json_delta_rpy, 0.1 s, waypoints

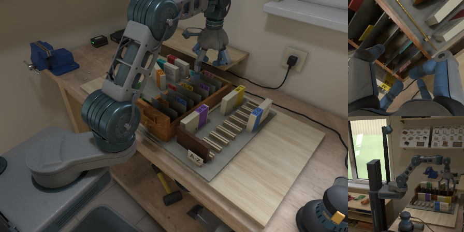R 653 -153 152, 5 0 -100, 99 -15 5, 120, tips 0 -80 157, 21 0 124, 0 59 163, -21 0 124. Base. Camera -105 -494 604, 63 42 -65, 57 -82 2

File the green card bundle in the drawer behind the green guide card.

{"arm": {"position": {"x": -1.0, "y": 0.9, "z": -0.1}, "grip": 0.84, "thumb": {"thumb_x": 0.0, "thumb_y": -0.6, "thumb_z": -0.3}, "index": {"index_x": 0.0, "index_y": 0.0, "index_z": 0.7}, "middle": {"middle_x": 0.0, "middle_y": 15.5, "middle_z": -2.5}, "ring": {"ring_x": 0.0, "ring_y": 0.0, "ring_z": 0.7}}, "base": {"forward": -0.1, "left": 0.0, "turn_left": -0.1}}
